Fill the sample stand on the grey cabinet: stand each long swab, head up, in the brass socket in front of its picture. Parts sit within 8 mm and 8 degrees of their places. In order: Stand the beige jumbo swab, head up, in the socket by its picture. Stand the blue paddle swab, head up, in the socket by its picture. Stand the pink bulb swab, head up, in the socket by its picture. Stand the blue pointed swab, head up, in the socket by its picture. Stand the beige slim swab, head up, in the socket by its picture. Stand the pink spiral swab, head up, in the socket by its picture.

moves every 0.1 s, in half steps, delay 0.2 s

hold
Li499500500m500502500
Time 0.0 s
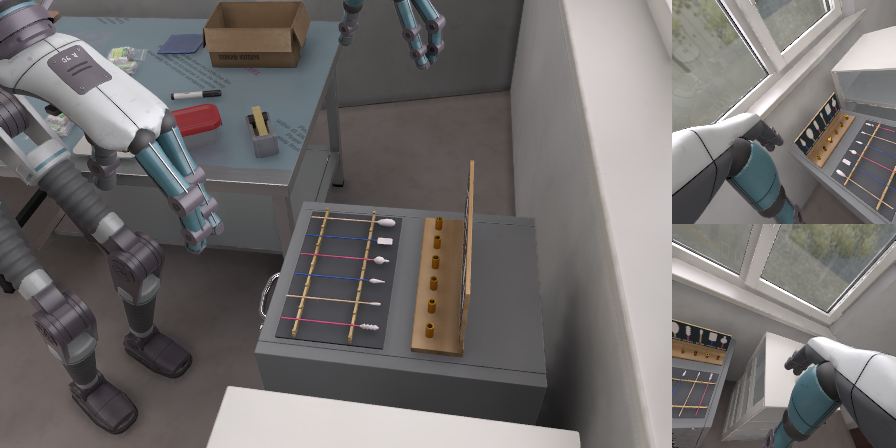C544 R450593359500600500583500444119t521486652i530630654m506630655e337576311 L510612466500600500417499556119t522514652i530370654m506370654e466618575

Li497500500m500524498
Li495500500m500553482
Li493500499m502566454
Lm503547449
Lm502520464
hold
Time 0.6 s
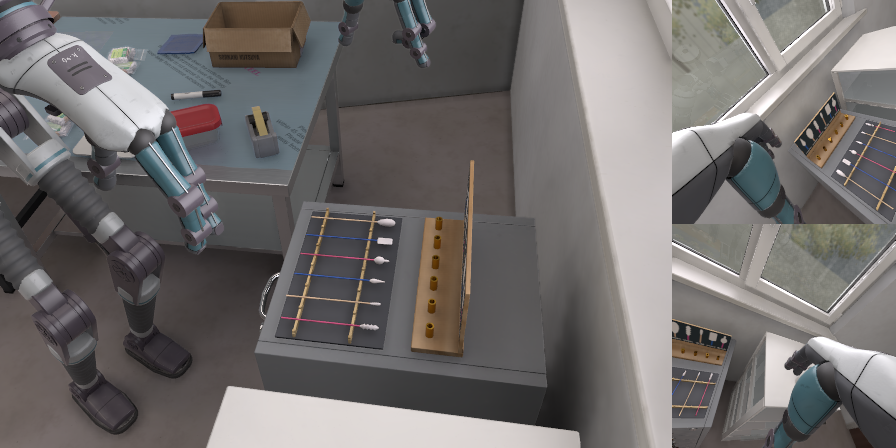C544 R450593359500600500583500444119t521486652i530630654m506630655e337576311 L510612466500600500417499556089t522514652i523373654m507435622e466618575

Lm500502492
Li500501500m500501494
L499506494500504502500t500497501i500504501
L495516487503512503500t500493501i500506500
L492528479503518505500t500490501i499506499
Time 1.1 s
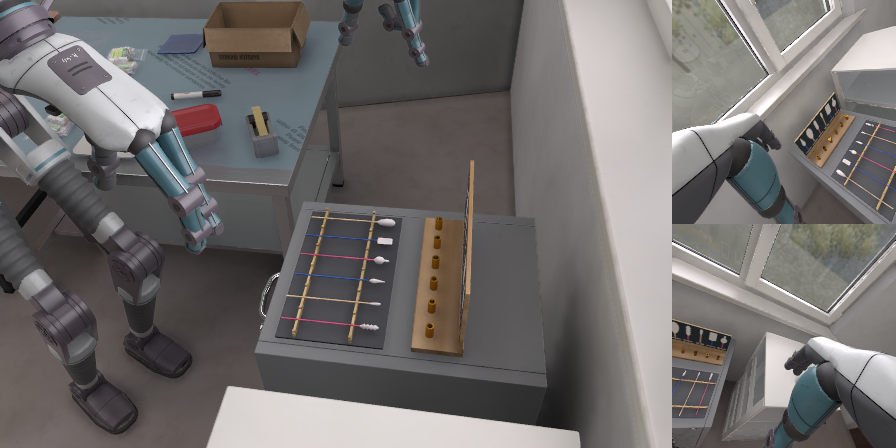C544 R450593359500600500583500444119t521486652i530630654m506630655e337576311 L510612466499600500417499556081t522514652i522378655m508446594e466618575

L491534475504522507500t500489501i500507499
L492528481501516506500t500490500i500508499
L496512491500508502500t500490500i500509500
L498502498t500489500i500510496
Lt500491498i501510490
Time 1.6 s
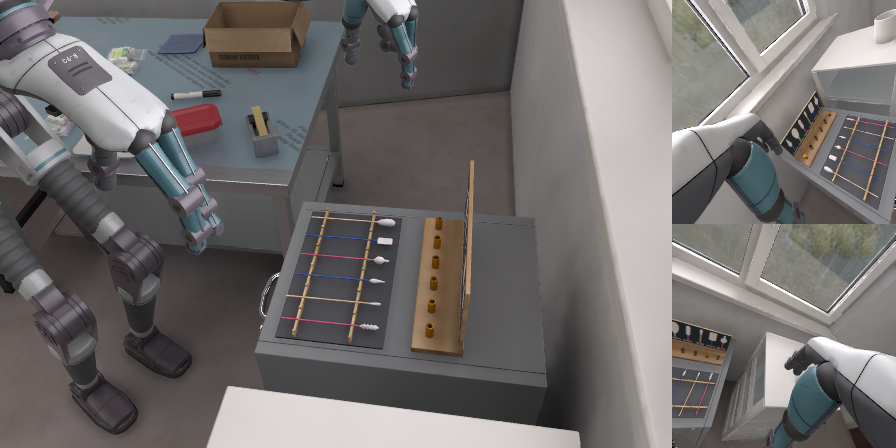C544 R450593359500600500583500444119t521486652i530630654m506630655e337576311 L508619461495600503426494567060t522498654i522390655m508446593e466621572

Lt500490492i502510485
Lt501490486i502509485
Lt502490482i502509490
L497506497500504502500t502493487i502509496
L493518487501512504500t501493493i501510499e502496500
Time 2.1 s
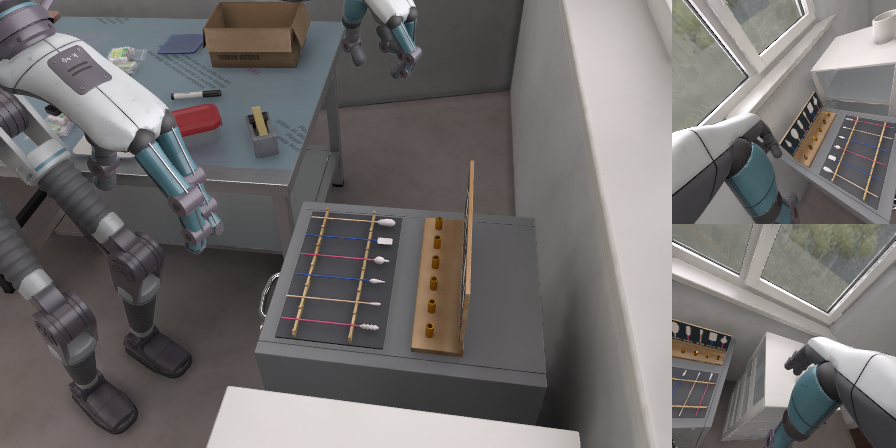C544 R450593359500600500583500444119t521486652i530630654m506630655e337576311 L508619461495600503426495567033t523481643i524408637m508446593e466621572

L488536474502524508500t500492498i501510500e504492499
L482554465502534512500t500491500i501510500e506490499
L474570456501542514500t500493500i501505500e506488501
L468584454497548517500t500492500i500504500e506486501
L464594455494550520500t500492500e505484505
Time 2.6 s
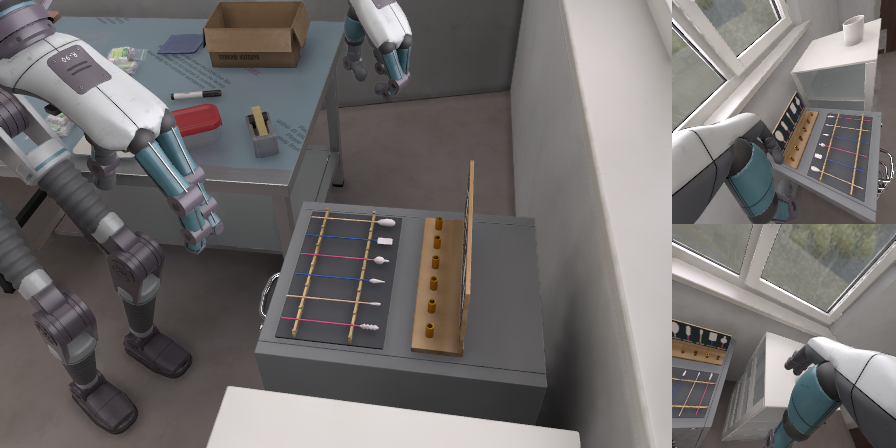C544 R450593359500600500583500444119t521486652i530630654m506630655e337576311 L505627456490599506440489579013t524468633i526423635m508446593e467620572

L463600459490550522500t500502500e505482505
L465604462484546522500t500498498i501506497m500500497e506482507
L471604469480538521500t500501500i500500501m500499500e504482509
L477602478479530519500t500497501i500499501m500500501e502484510
L485592487479522517500t500496501e502482510
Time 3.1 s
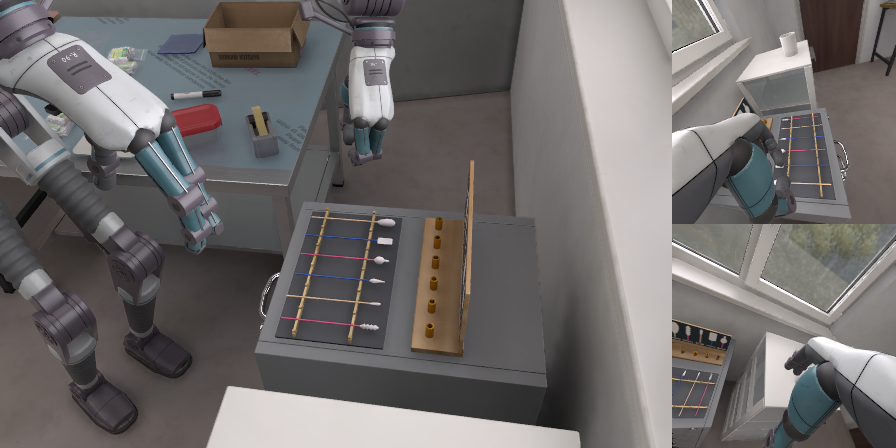C544 R450593359500600500583500444119t521486652i530630654m506630655e337576311 L495651445476597507480488597005t524463632i527428634m508446591e469616572

L491586494480514512500t500496498i500503498m500500499e502486508
L498576500484508510500t500498500i500499500m500499500e500488510
L503562505487504505500t500499500i500499500e500490508
L505546505491502504500m500500501e499492506
L503530503494500501500e499494504
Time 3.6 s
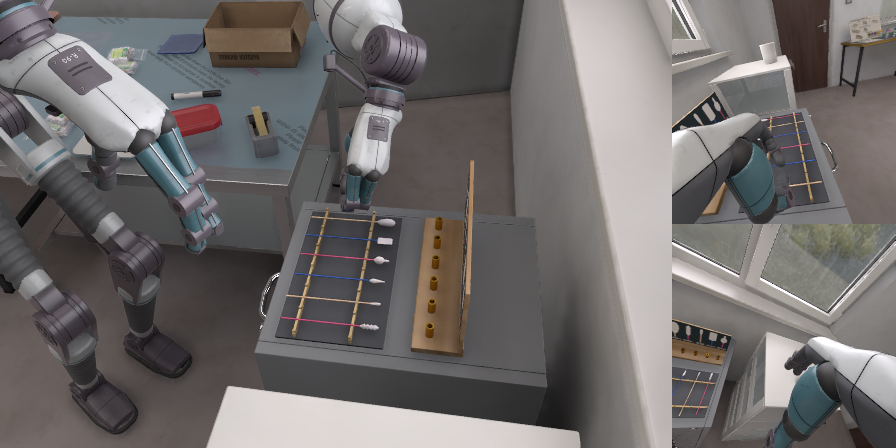C544 R450593359500600500583500444119t521486652i530630654m506630655e337577311 L492672442465594497496501600002t524459633i527426635m508445592e469613574

hold
hold
L500500500
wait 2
L498502500
L496506499
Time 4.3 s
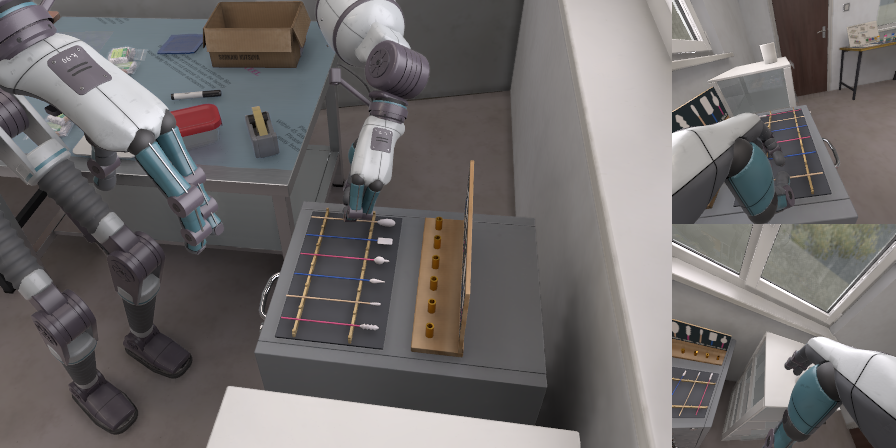C544 R450593359500600500583500444119t521486652i530630654m506630655e337576311 L492677443465593494496505600002t524458633i527425635m508445593e469611575

L494508499
L494510499
L494510499
L494512499
L494512499
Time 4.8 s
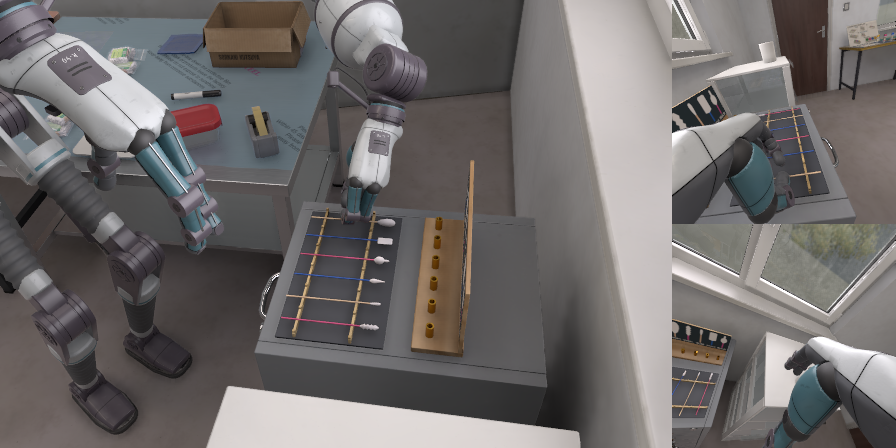C544 R450593359500600500583500444119t521486652i530630654m506630655e337576311 L491679443465593494496505600002t524458633i527425635m508445593e469612575

L494512499500502500500
L494510499
L494510499
L494510499
L494510499
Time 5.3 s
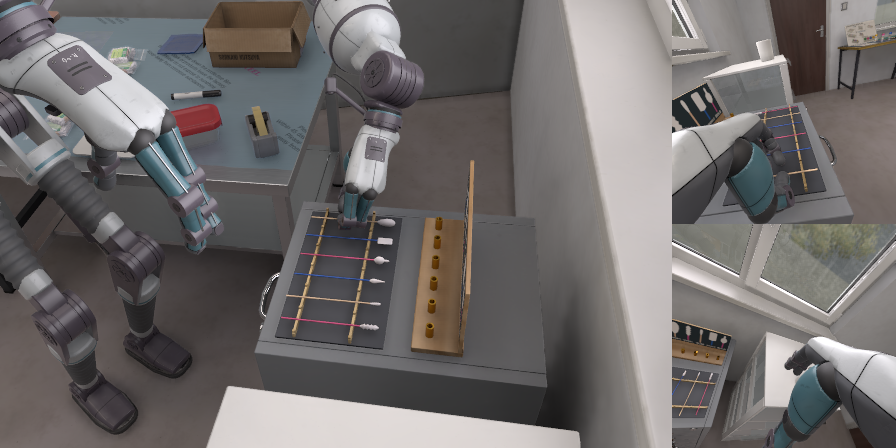C544 R450593359500600500583500444119t521486652i530630654m506630655e337576311 L490682443465593494497505600002t524458633i527425635m508445593e469613575

L496510499
L498510498
L500508500
L500506500
L500506500
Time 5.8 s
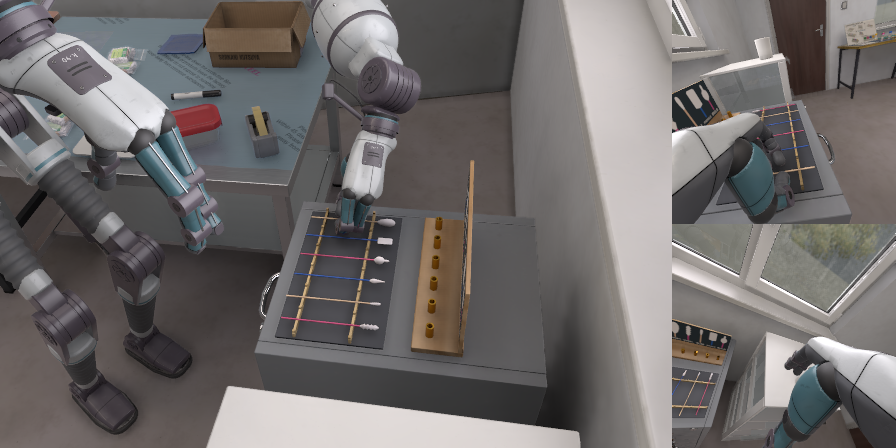C544 R450593359500600500583500444119t521486652i530630654m506630655e337576311 L489684442465593494497505600002t524458633i527425635m508445593e468614574

L500506500
L500506500
L500506500
L500500500
hold
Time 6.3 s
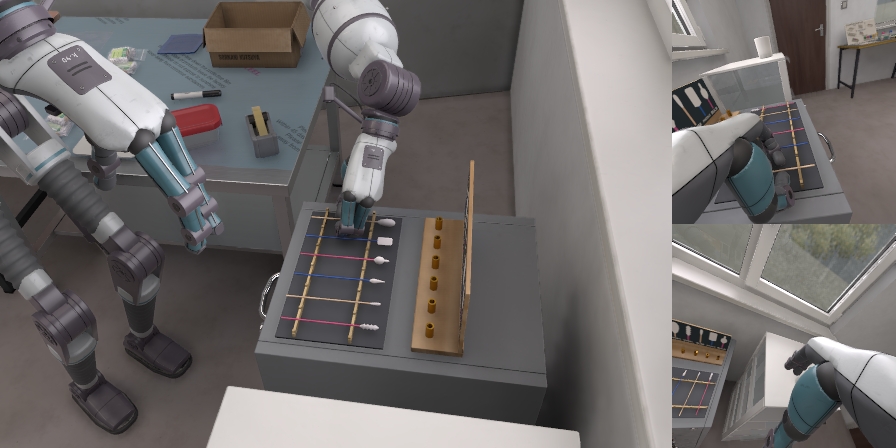C544 R450593359500600500583500444119t521486652i530630654m506630655e337576311 L489686442465593494497505600002t524458633i527425635m508445593e468615574

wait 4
Lt500498500i500502500
Lt500495500i500505500
hold
Lt500496500i501505500
Lt500497500i501505500
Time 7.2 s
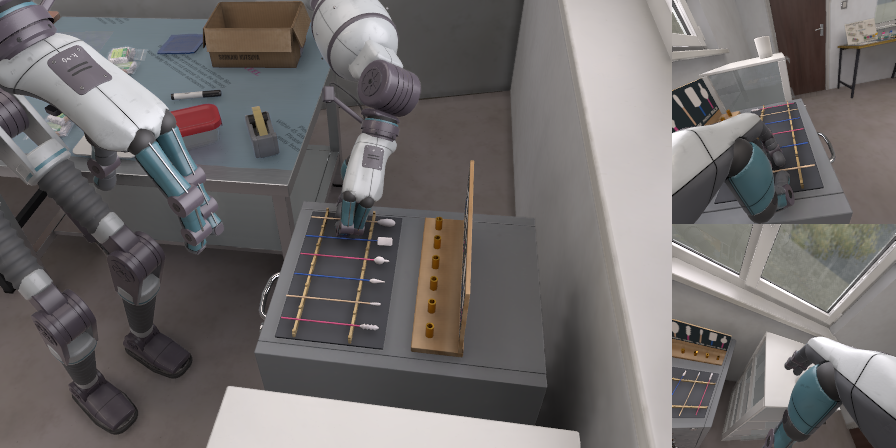C544 R450593359500600500583500444119t521486652i530630654m506630655e337576311 L489686442465593494497505600000t524456633i527427635m508446593e468615574

Lt500497500i501505500
Lt500501500i499500500
L500496500t500499499i500501499m500500498
L500488500i500502498m500501496
L500474500499500494500t500497499
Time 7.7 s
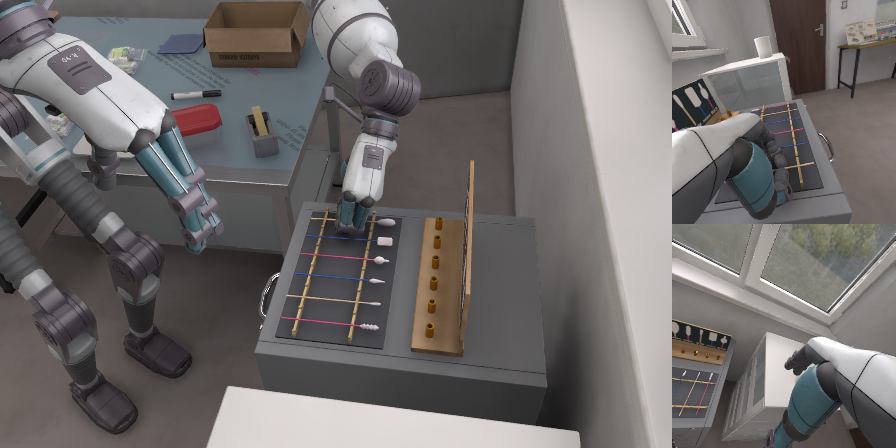C544 R450593359500600500583500444119t521486652i530630654m506630655e337576311 L489686442465593494497505600000t524453633i528433636m508446593e468615574

L498466500499498484500m500500496
L498460500499498474500m500500496
L498460500497496468500m500500496
L498464500497496468500m500500497
L498474500498498472500m500499497
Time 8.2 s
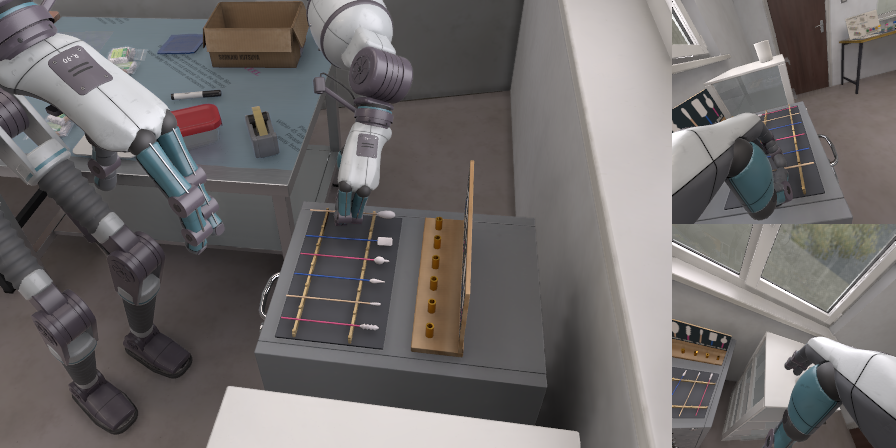C544 R450593359500600500583500444119t521486652i530630654m506630655e337576311 L489680443474596493496506600000t524452633i528433635m508446587e468611577

L498484500499500484500
L500494500499500494500
hold
hold
hold
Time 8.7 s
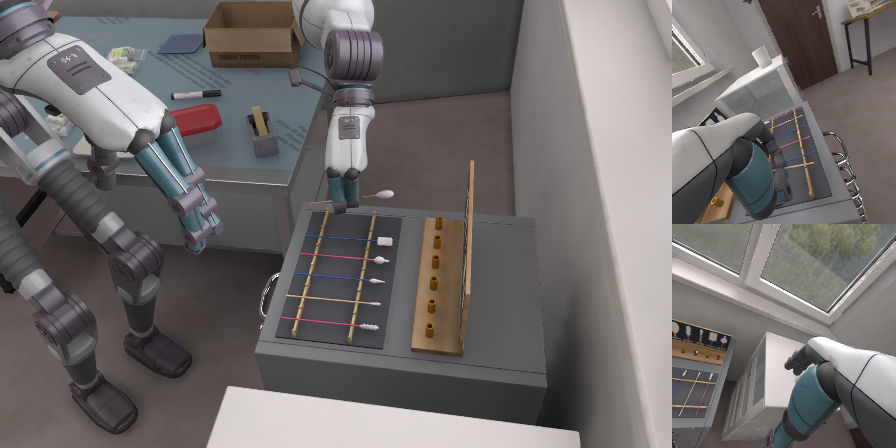C544 R450593359500600500583500444119t521486652i530630654m506630655e337576311 L490674442493599491496508600000t524452633i528433635m508445583e467606582

L503496497499500496500
L507492494500498490500
L514484491500498480500
L520478488498498470500
L527472484496496464500
L530470479496496462500
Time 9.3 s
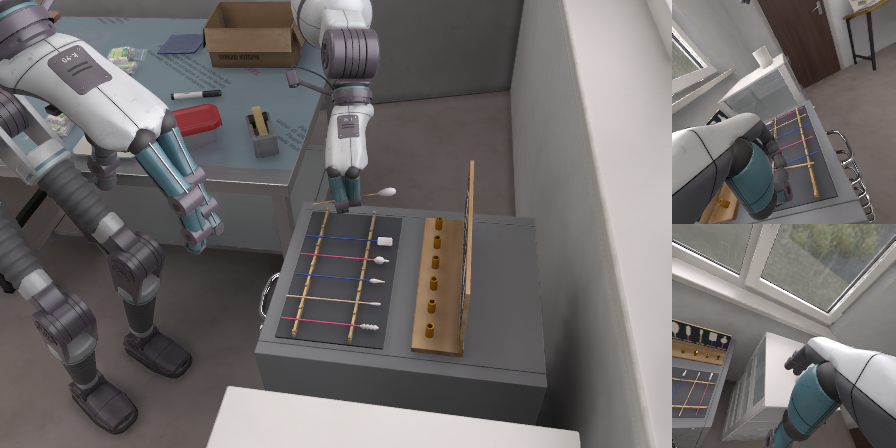C544 R450593359500600500583500444119t521486652i530630654m506630655e337576311 L491672442499600491496509600000t524452633i528433635m508445583e467606582

L536470478498496460500
L542470475497496458500
L546474474497496458500e505516485
L547478472496496460500
L549484473498496460500
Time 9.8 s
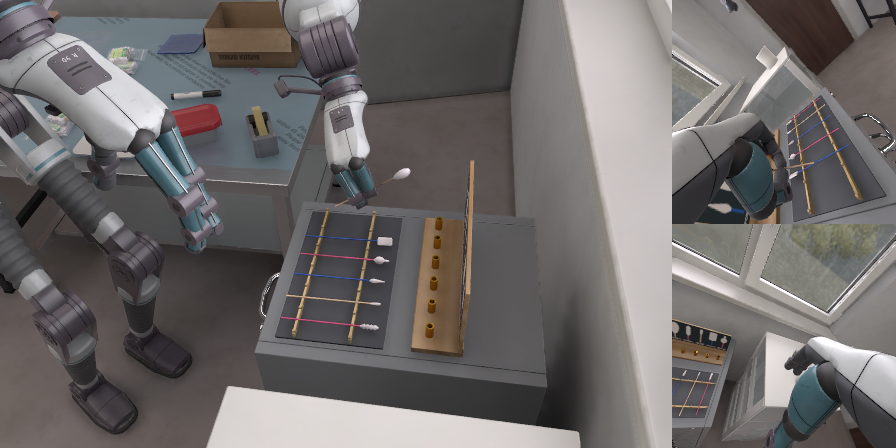C544 R450593359500600500583500444119t521486652i530630654m506630655e337576311 L501665436532594489496513599000t524452633i528433635m508445583e467608581

L550488475497496458500
L550494475497496458500
L550498477495494458500
L548502477495496458500
L545506482497496458500
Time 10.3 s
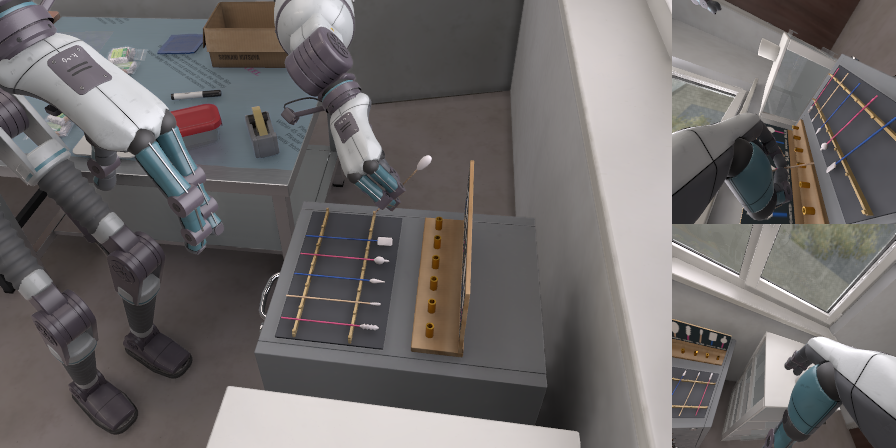C544 R450593359500600500583500444119t521486652i530630654m506630655e337576311 L515660430562577488498517599000t524452633i528433635m508445583e467615575

L544504487497496458500
L539506490497494458500
L533506493498496462500
L525506495499496467500e475544487
L520504498499498476500e481530490
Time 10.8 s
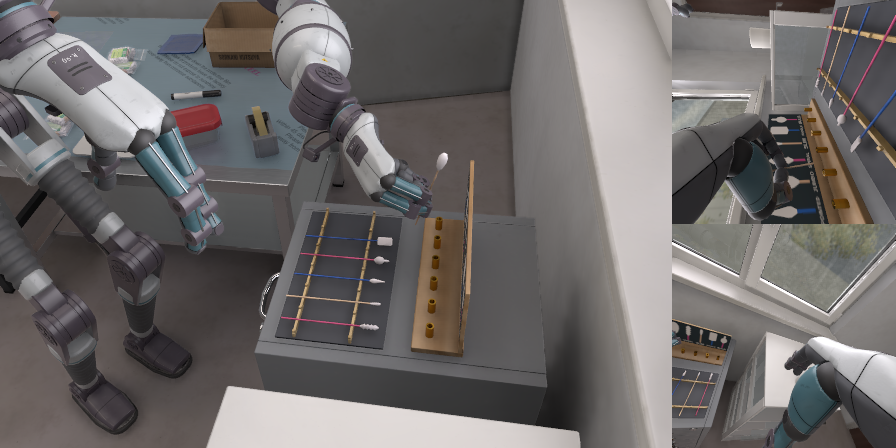C544 R450593359500600500583500444119t521486652i530630654m506630655e337576311 L527659425585551489501520598000t524452633i528433635m508445583e463629570

L512504499499498486500e489520494
hold
hold
L500500500500500498500
hold
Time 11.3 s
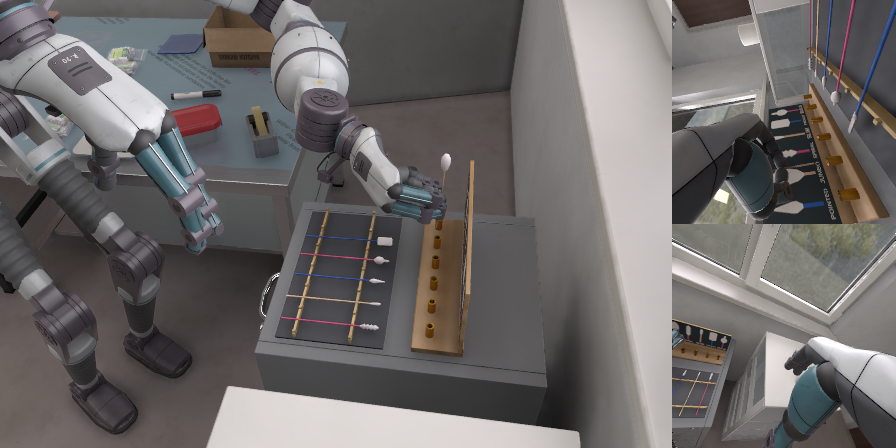C544 R450593359500600500583500444119t521486652i530630654m506630655e337576311 L532659425593535490503521598000t524452633i528433635m508445583e459636568

hold
hold
L500504500
L498508498
L498512498
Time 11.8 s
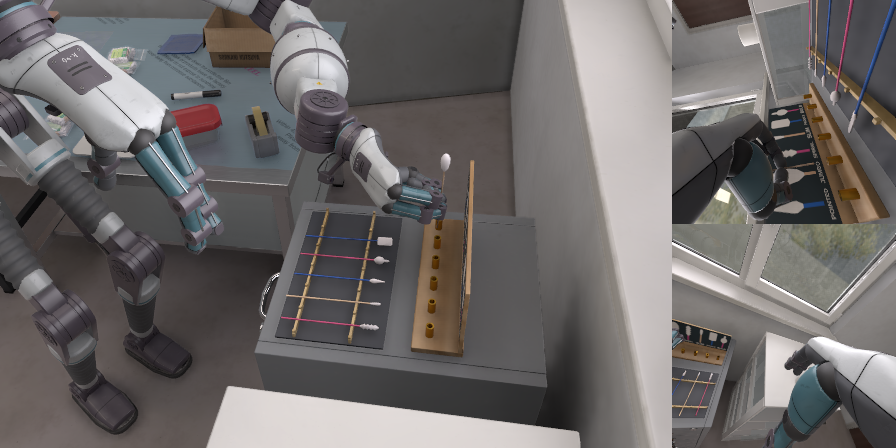C544 R450593359500600500583500444119t521486652i530630654m506630655e337576311 L532659425593534490503521598000t524452633i528433635m508445583e459636568

L498512500502500500500
L500512502
L500512500
L500512500
L500512500
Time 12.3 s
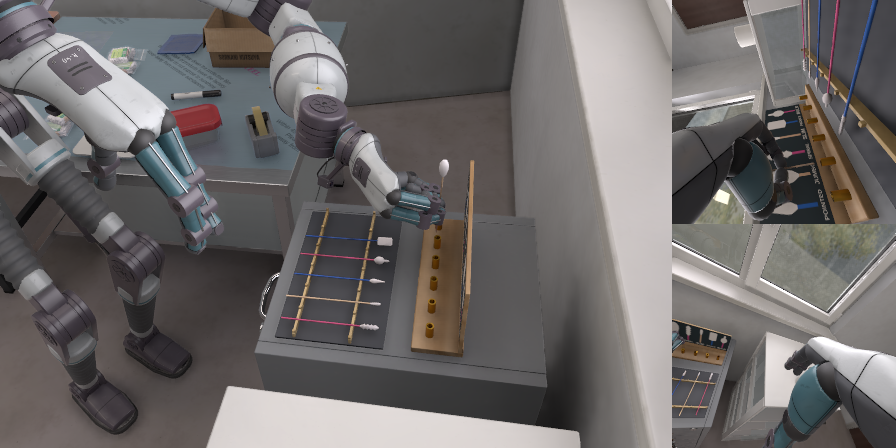C544 R450593359500600500583500444119t521486652i530630654m506630655e337576311 L532662425593534490503520598000t524452633i528433635m508445583e458637567

L500512500
L500514500t501498499i500502500
L500512500
L498512500
L498512500
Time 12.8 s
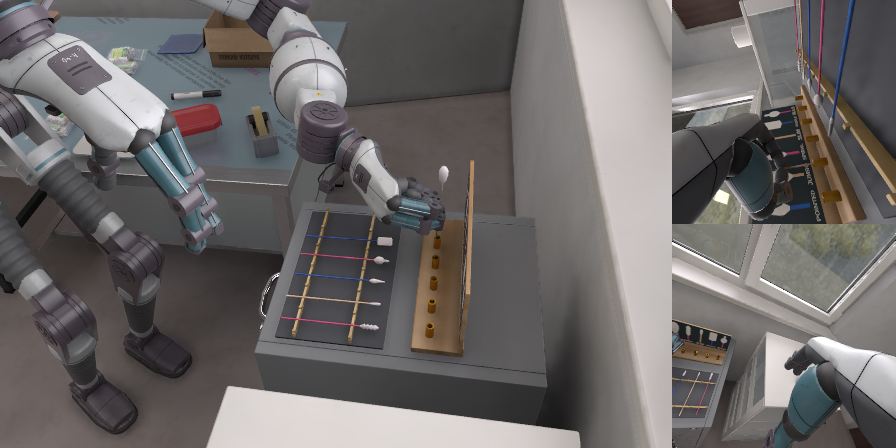C544 R450593359500600500583500444119t521486652i530630654m506630655e337576311 L532665425594534490503520598000t524452633i527433636m508445583e457639567

L500512500
L502510500
L500510500
L500512500
L500510500
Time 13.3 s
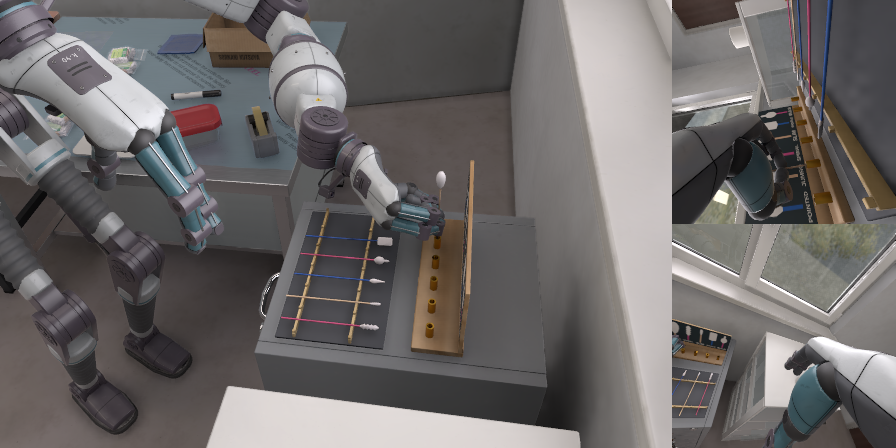C544 R450593359500600500583500444119t521486652i530630654m506630655e337576311 L532668424593534490503520598000t524452633i527433636m508445583e456640567

hold
hold
hold
L500502500
Lt500499500i500501500
Lt500501500i500499500
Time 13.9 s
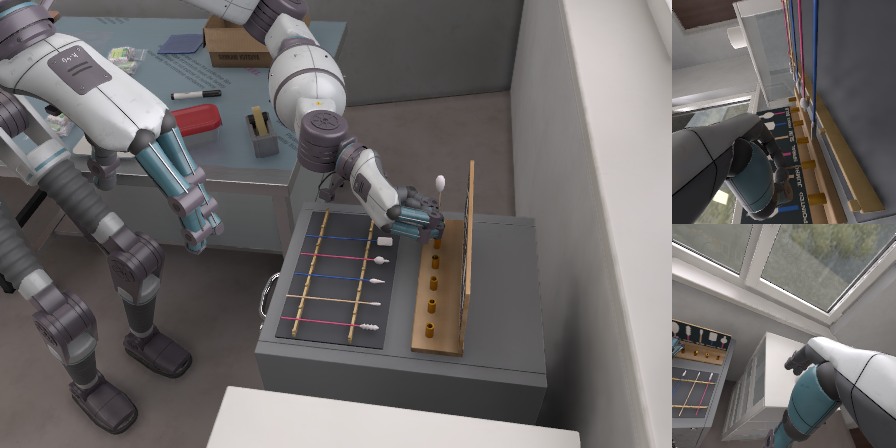C544 R450593359500600500583500444119t521486652i530630654m506630655e337576311 L531670424593534490503520598000t524452633i527433636m508445583e455642566

hold
L498500500t500502500i500499500
L494500501i500498500
L492500502t500504500i499496500
L492496502500500502500t500501500i499498500m500500503
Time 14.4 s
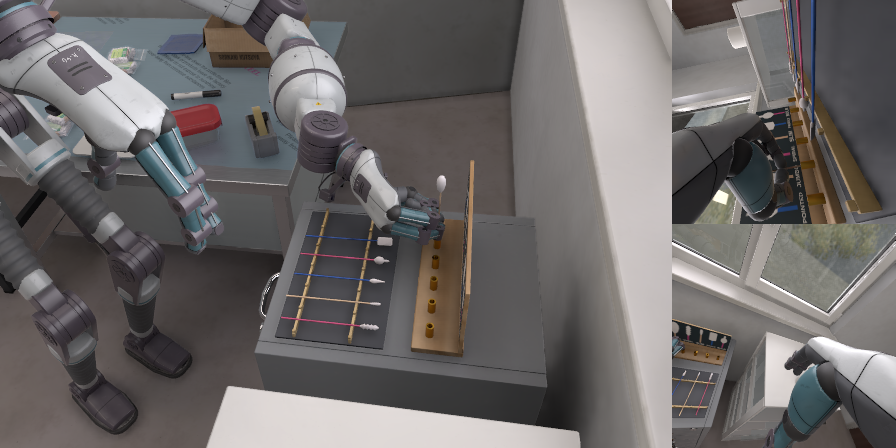C544 R450593359500600500583500444119t521486652i530630654m506630655e337576311 L531670424593534490503520598000t524453633i527432636m508445583e455642566

L488494502501500506500t500504500i499496500m500501506
L480490504501502514500i500496499m500500506
L472490504501502524500t500502500m500500506
L468486505502504530500m500500503e532444518
L462486506504504536500m500500503e536436517
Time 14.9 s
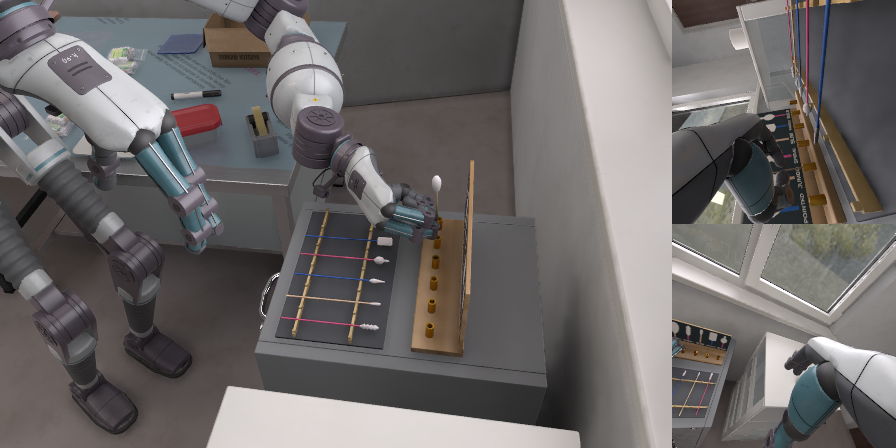C544 R450593359500600500583500444119t521486652i530630654m506630655e337576311 L528669425592538490503519598001t524458633i527427636m508446588e456640568

L459488507502504540500e534436517
L455490508503504544500
L455490508503504544500
L453494510503504542500
L453498508503504542500
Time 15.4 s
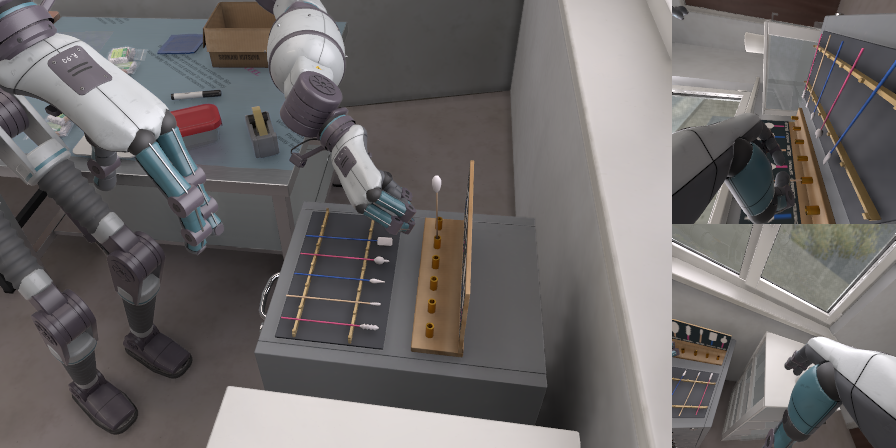C544 R450593359500600500583500444119t521486652i530630654m506630655e337576311 L518667427576564489500518598002t524458633i527425635m508446592e463626572

L453502508503504544500
L453502508503504544500
L455506508501504545500
L457508509501504543500
L461510508503504542500
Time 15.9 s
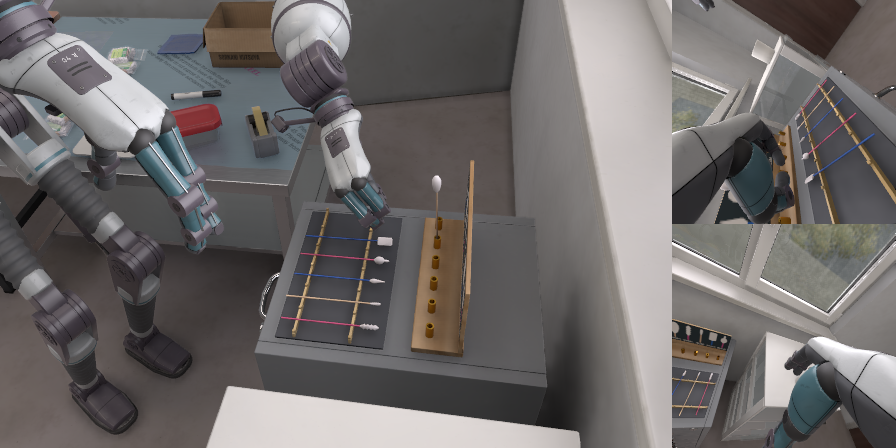C544 R450593359500600500583500444119t521486652i530630654m506630655e337576311 L505668429548587489497514599002t524458633i527425635m508446592e467615574

L465512507503506542500
L470516504503506544500
L477518505503504544500
L482522504503504542500
L488524502503504542500
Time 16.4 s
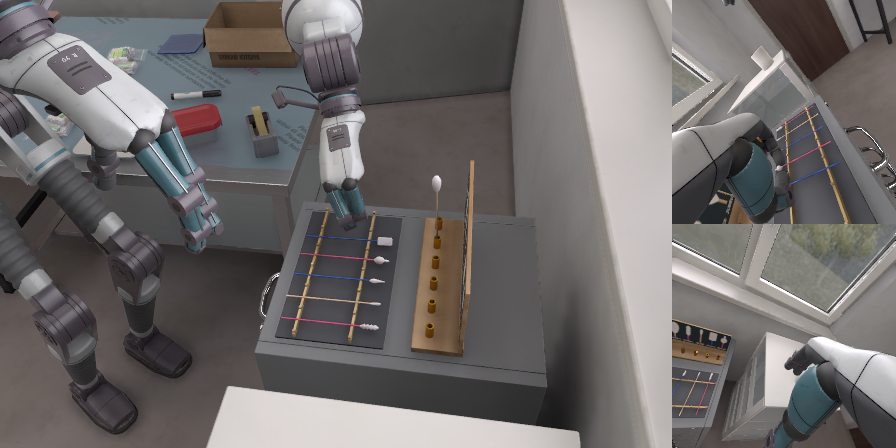C544 R450593359500600500583500444119t521486652i530630654m506630655e337576311 L494671431514598490497511599002t524458633i527425635m508446592e469611575

L496524499503504542500
L502524500502504540500e509514474
L502522500501502535500
L502518500501502526500
L500514500502502518500
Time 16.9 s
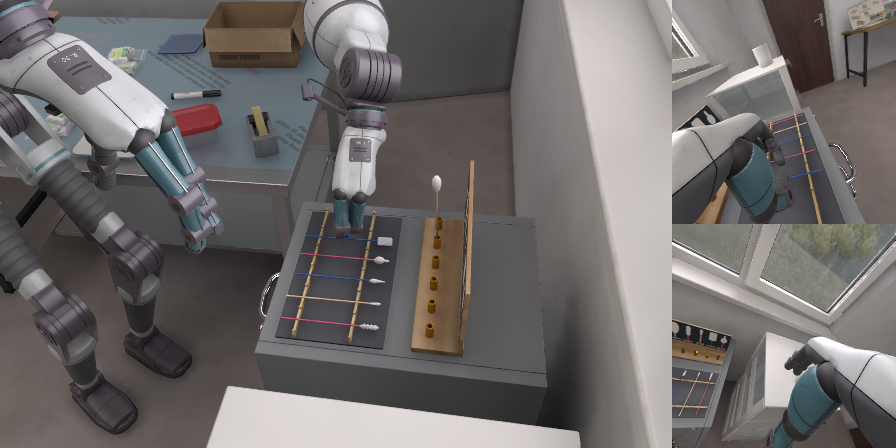C544 R450593359500600500583500444119t521486652i530630654m506630655e337576311 L490677432478597493497507600002t524458633i527425635m508446592e471613570

L500508500
L500504500501500504500
hold
hold
hold
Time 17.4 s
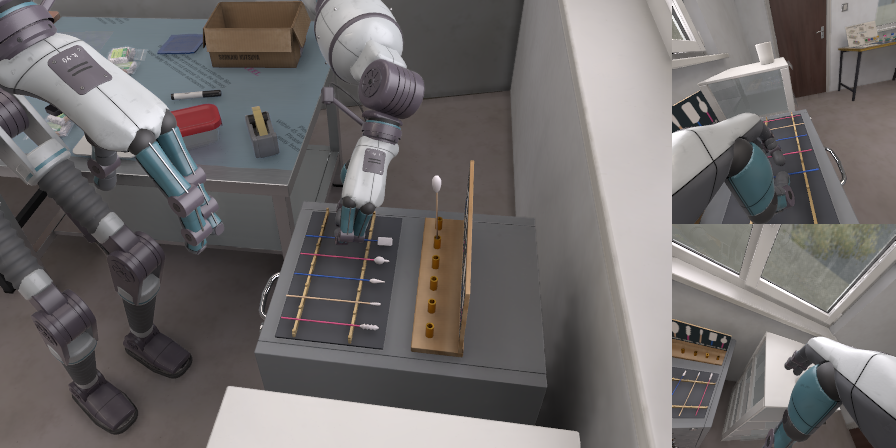C544 R450593359500600500583500444119t521486652i530630654m506630655e337576311 L489680432465593494497506600002t524458633i527425635m508446592e472616567

L496510499500496500500
L493520497500494500500
L491526496500494500500
L491524498t500498500i500501500
L492520500t500495500i500505500
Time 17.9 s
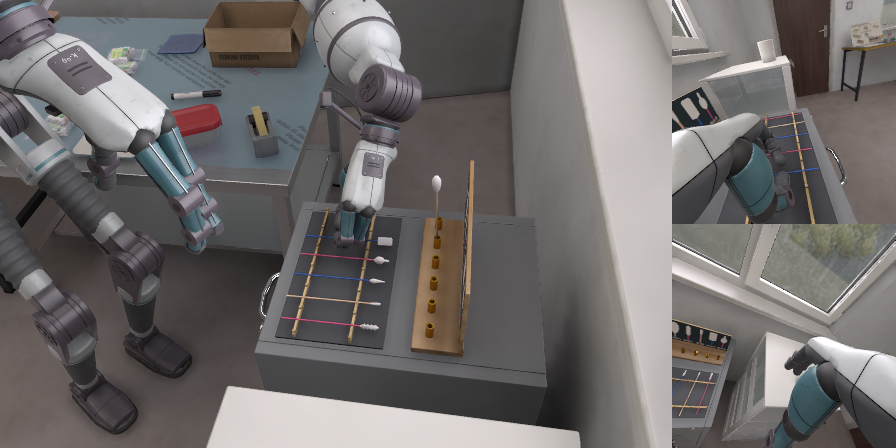C544 R450593359500600500583500444119t521486652i530630654m506630655e337576311 L488682432465593493495505600002t524458633i527425635m508446592e471617567

L496512499
L498506498t500496500i500505500
L500502500t500497500i501505500
Lt500497500i501505500
Lt500497500
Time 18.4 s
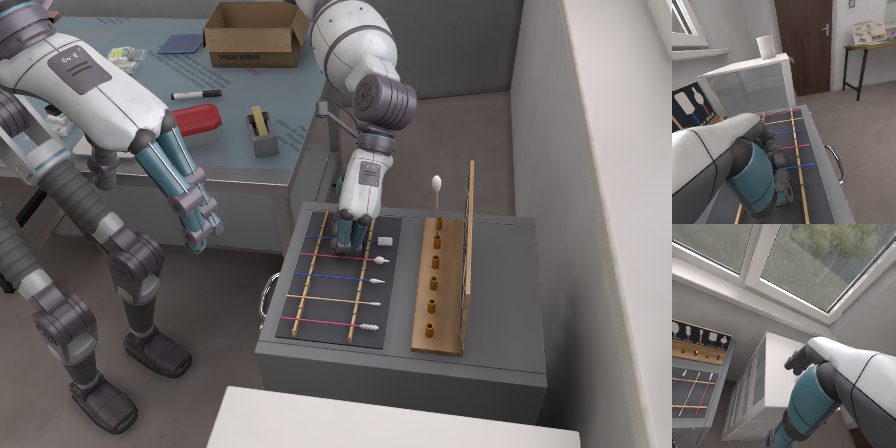C544 R450593359500600500583500444119t521486652i530630654m506630655e337576311 L487686431465593493494505600000t524453633i527430635m508446592e470618567

Lt500500499i500501499
L500500500t500499498i500502498m500500497
L500494500m500501496
L500488500t500497499i500503499
L500476500499500494500t501497499m500500496
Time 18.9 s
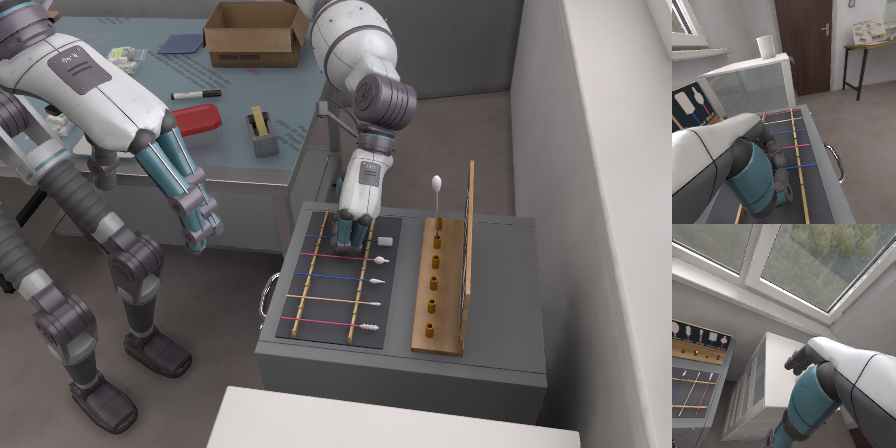C544 R450593359500600500583500444119t521486652i530630654m506630655e337576311 L487685431465593493494505600000t524453633i528433635m509446591e470618567

L498468500499500486500m500500496
L498458500497500476500m500500496
L498458498495500468500m500499497
L498464500495500468500
L496472501496500472500e500474520
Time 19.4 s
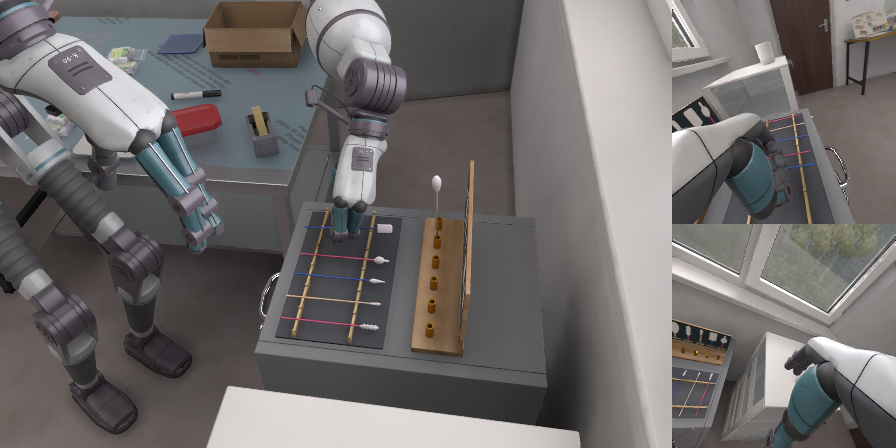C544 R450593359500600500583500444119t521486652i530630654m506630655e337576311 L487678431476597491494508600000t524452633i528433635m509446585e471615569

L498484500498500482500
hold
hold
hold
hold
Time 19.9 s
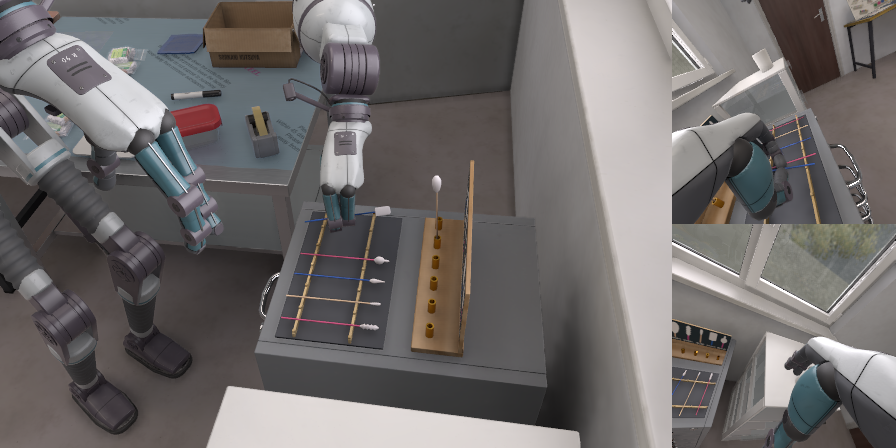C544 R450593359500600500583500444119t521486652i530630654m506630655e337576311 L488673431492599489496510599000t524452633i528433635m509445583e471610574

L501496496499500496500
L506492489498500490500
L511488477498500480500
L518484468498498470500
L521478457496498464500
L526472451494500460500
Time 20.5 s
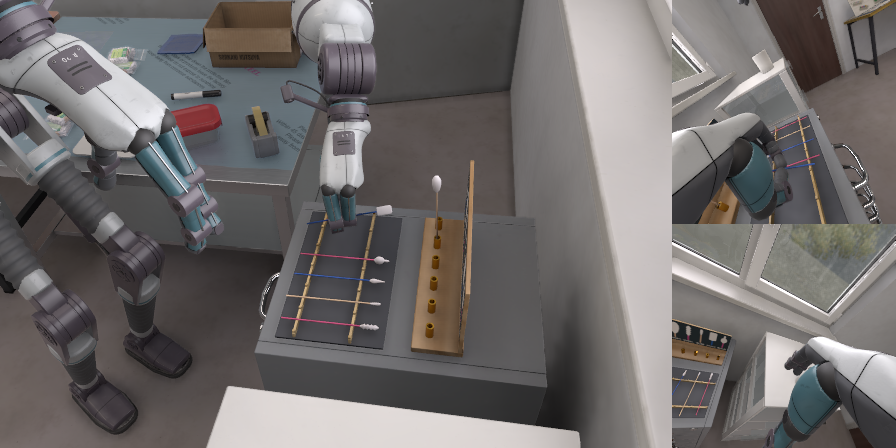C544 R450593359500600500583500444119t521486652i530630654m506630655e337576311 L489672429499599488497512599000t524452633i528433635m509445583e471610573

L531472444493500459500
L535474442495498458500
L538478437495498458500
L542480436495500458500
L542486436495500458500
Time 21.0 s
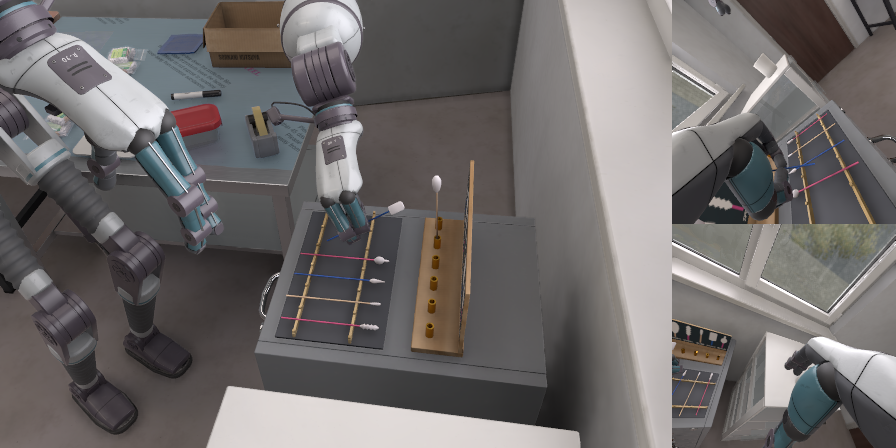C544 R450593359500600500583500444119t521486652i530630654m506630655e337576311 L498666416531594484500516599000t524452633i528433635m509445583e473616564

L542492438493498459500
L543498442493498459500e493544448
L544500448495500458500
L545500454495500458500
L541504463495498458500
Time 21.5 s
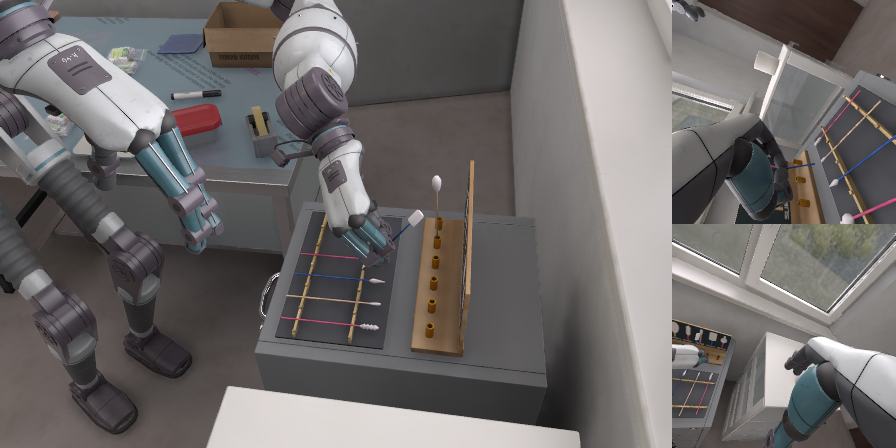C544 R450593359500600500583500444119t521486652i530630654m506630655e337576311 L509662400561577481506520598000t524452633i528433635m509445583e473626551

L539506473495498458500
L537506482495500458500
L531506491494500462500
L528506496495498466500
L520504498497498476500
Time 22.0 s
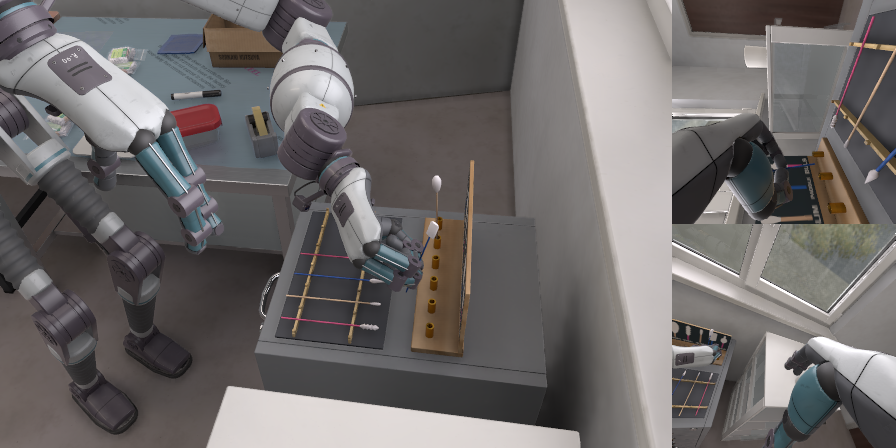C544 R450593359500600500583500444119t521486652i530630654m506630655e337576311 L520661391583551478513520597000t524452633i528433635m509445583e469637542

L512504499499500486500
L506502501
hold
L500500500500500498500
hold
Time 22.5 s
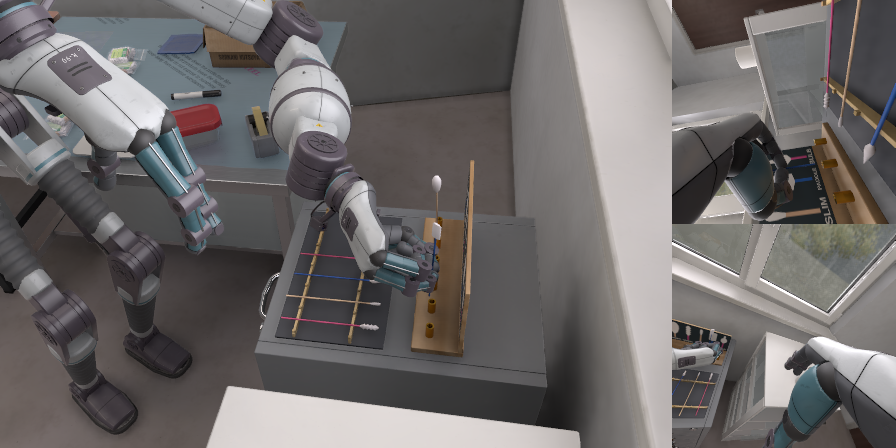C544 R450593359500600500583500444119t521486652i530630654m506630655e337576311 L525661390591535477516520597000t524452633i528433635m509445583e464643541

hold
hold
hold
L502504500
L502508502
L502510502
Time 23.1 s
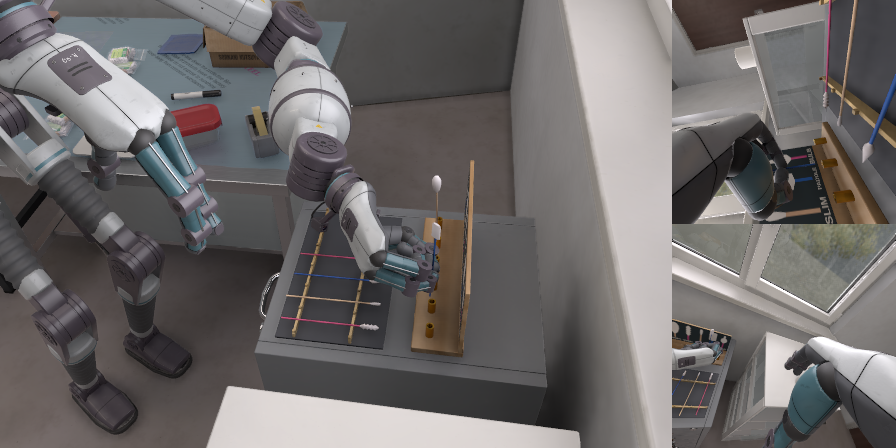C544 R450593359500600500583500444119t521486652i530630654m506630655e337576311 L525661390591534477516520597000t524452633i528433635m509445583e464644541

L502508502
L502508500
L500510500
L500512500e500502500
L500512502e500502500
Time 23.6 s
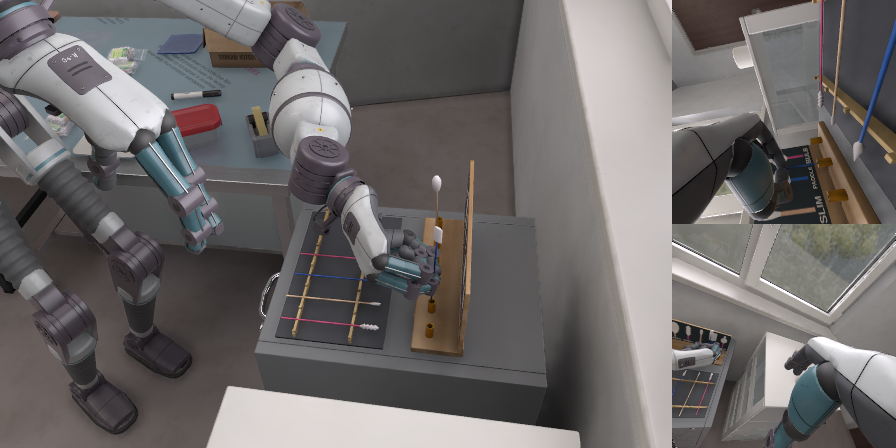C544 R450593359500600500583500444119t521486652i530630654m506630655e337576311 L526663390591534477516520597000t524452633i528433635m509445583e463645541

L502512502e498502500
L500512500
L500512500
L498512500
L500512500
